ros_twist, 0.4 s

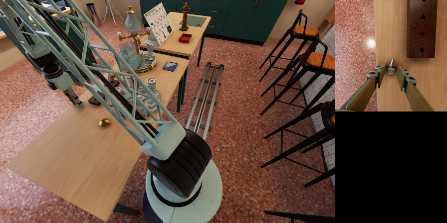R 821 -213 26, 0 0 -100, -99 13 0, 40. Base. Camera 9 140 727, 24 -58 -78, -93 -38 0

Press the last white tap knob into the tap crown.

twist: {linear: {x: 0.000, y: 0.000, z: 0.000}, angular: {x: 0.00, y: 0.00, z: 0.00}}
gripper: {position: 0.008}
cmd_vel: {linear: {x: 0.000, y: 0.000}, angular: {z: 0.000}}
